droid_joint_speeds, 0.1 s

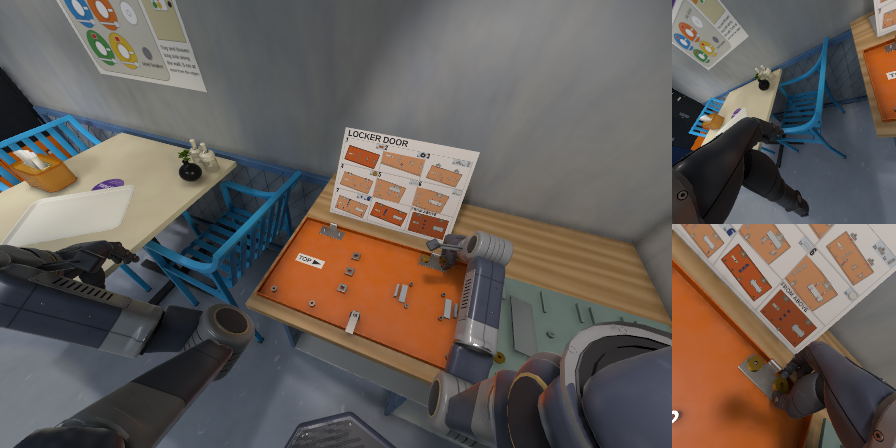R joints 28 16 6 91 6 -71 -13, 483 -421 31, 0 0 -100, 93 -36 0, 9, tips 15 31 124, 15 64 125, 6 45 63, -10 42 56, -22 41 51. L joints -12 50 55 113 -17 -114 -53, 449 350 222, 0 0 -100, -100 0 0, 96, tips 15 12 123, 21 -106 124, 4 -106 125, -13 -107 122, -28 -104 102. Torso joints 607. Base. Camera 112 -16 668, 67 -13 -73, -19 -98 0

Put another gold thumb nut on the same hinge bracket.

[0.00, -0.02, 0.00, -0.04, 0.00, 0.06, -0.01, 1.00, 0.000, 0.000, 0.000, 0.000, 0.000, 0.000, 0.000, 0.000, 0.000, 0.000, 0.000, 0.000, 0.000, 0.000, 0.000, 0.00, 0.00, 0.00, 0.00, 0.00, 0.00, 0.00, 0.00, 0.000, 0.000, 0.000, 0.000, 0.000, 0.000, 0.000, 0.000, 0.000, 0.000, 0.000, 0.000, 0.000, 0.000, 0.000, 0.000, 0.000, 0.000, 0.00]
